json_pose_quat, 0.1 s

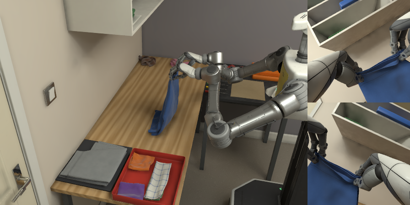R 695 -104 394, 70 22 -68, 71 -8 70, 0, tips 17 39 135, 26 54 136, 7 56 137, -11 52 132. L 698 45 405, 69 -15 -71, -71 8 -70, 0, tips 17 -42 135, 26 -56 136, 9 -58 137, -11 -51 132. Base. Camera 423 1569 1195, 21 -82 -53, -97 -25 0
{"right": {"position": [0.695, -0.104, 0.394], "rotation": [0.187, 0.643, 0.652, 0.355], "gripper": 0.000, "thumb": [0.017, 0.039, 0.135], "index": [0.026, 0.054, 0.136], "middle": [0.007, 0.056, 0.137], "ring": [-0.011, 0.052, 0.132]}, "left": {"position": [0.698, 0.045, 0.405], "rotation": [0.226, -0.606, 0.699, -0.306], "gripper": 0.000, "thumb": [0.017, -0.042, 0.135], "index": [0.026, -0.056, 0.136], "middle": [0.009, -0.058, 0.137], "ring": [-0.011, -0.051, 0.132]}, "base": [0.000, 0.000, 0.000]}

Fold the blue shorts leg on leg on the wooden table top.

{"right": {"position": [0.724, -0.109, 0.426], "rotation": [0.190, 0.641, 0.650, 0.361], "thumb": [0.023, 0.084, 0.110], "index": [0.018, 0.027, 0.121], "middle": [0.005, 0.039, 0.128]}, "left": {"position": [0.728, 0.041, 0.438], "rotation": [0.232, -0.601, 0.699, -0.310], "thumb": [0.024, -0.086, 0.109], "index": [0.018, -0.029, 0.122], "middle": [0.005, -0.040, 0.127], "ring": [-0.011, -0.052, 0.132]}}
